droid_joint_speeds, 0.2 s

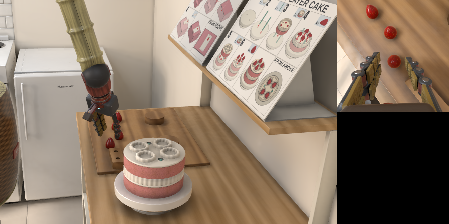R joints -6 6 68 89 78 27 -129, 473 175 963, 11 46 -88, 89 -45 -12, 48. Torso joints 421. Base. Camera 551 -1205 1611, 8 92 -38, 100 -7 4

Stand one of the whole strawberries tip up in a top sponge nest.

[-0.01, 0.10, 0.12, -0.19, 0.09, 0.03, -0.12, 0.63, 0.000, 0.000, 0.000, 0.00]
